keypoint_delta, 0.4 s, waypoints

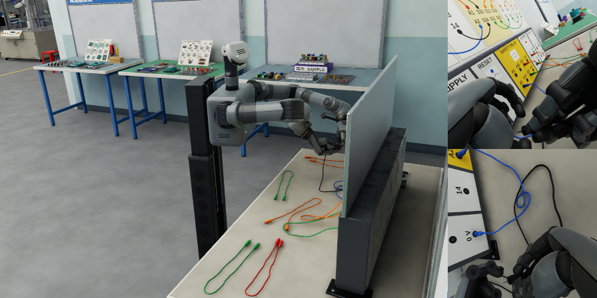R 485 778 1802, 99 11 3, -8 90 -42, 0, tips 16 39 123, 25 60 126, 6 45 122, -14 43 57. L 510 779 1792, -11 93 -35, -5 35 94, 16, tips 17 -23 108, 26 -67 109, 6 -43 74, -13 -40 66. Base. Camera 921, -2 39 92, 100 6 0

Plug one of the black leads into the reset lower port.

R500501491501503493500503493t505530486i498480492m500491494r500499500 L516473548506504516505512523t500498500i500500500m500500500r500500500
